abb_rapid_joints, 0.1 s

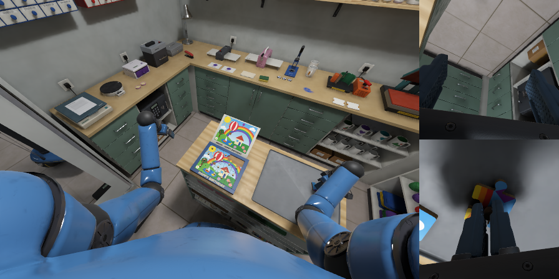R joints 48 23 74 0 -98 -69, 416 -583 33, 0 0 -100, -36 93 0, 10. L joints 14 20 102 5 -102 -14, 590 324 168, 35 -1 -94, 3 100 0, 94. Torso joints 765. Base. Camera 104 7 822, 59 6 -81, 9 -100 0
T_ROB_R: MoveAbsJ [47.6,23.3,74.4,0.1,-97.5,-68.9], vmax, fine, tool0;
T_ROB_R: g_MoveTo 10.2;
T_ROB_L: MoveAbsJ [14.3,19.9,102.2,5.4,-102.5,-13.9], vmax, fine, tool0;
T_ROB_L: g_MoveTo 94.0;
Set_torso [765.0];
Set_base [0.0,0.0,0.0];

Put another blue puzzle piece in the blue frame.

T_ROB_R: MoveAbsJ [46.9,22.9,78.3,0.0,-101.1,-66.8], vmax, fine, tool0;
T_ROB_R: g_MoveTo 0.0;
T_ROB_L: MoveAbsJ [14.3,19.9,102.2,5.5,-102.5,-13.9], vmax, fine, tool0;
